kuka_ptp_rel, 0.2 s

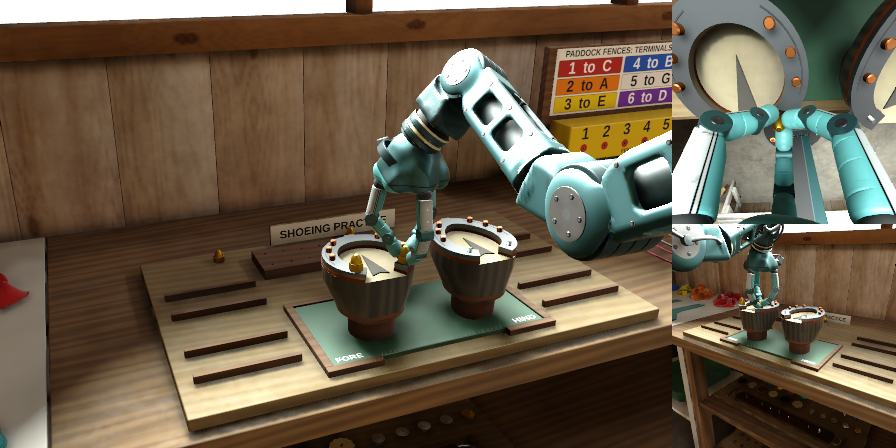R joints 8 48 66 33 -90 128, 650 -25 1030, 0 0 -100, -63 -77 0, 9, tips 0 -15 151, 6 3 147, -15 9 152. Torso joints 754. Base. Camera -53 469 1417, 81 -44 -38, -48 -88 0

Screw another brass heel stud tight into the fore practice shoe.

PTP_REL {A1 0.08, A2 0.19, A3 -0.21, A4 -0.38, A5 0.41, A6 0.74}
GRIP(11.0)
SET_thumb({thumb_x 0.0, thumb_y -14.1, thumb_z 7.0})
SET_index({index_x 16.3, index_y 9.9, index_z 10.4})
SET_middle({middle_x -18.4, middle_y 10.5, middle_z 11.9})
